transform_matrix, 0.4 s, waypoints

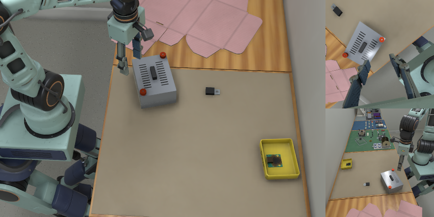R 264 141 170, 0 0 -100, -45 -89 0, 60. Base. Camera 417 -712 1176, -4 56 -82, 100 6 -1
matrix: 0.895 -0.447 0.000 0.264 -0.447 -0.895 -0.001 0.141 0.000 0.001 -1.000 0.170; gripper: 0.060
base: 0.000 0.000 0.000

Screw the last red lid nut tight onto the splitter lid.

done
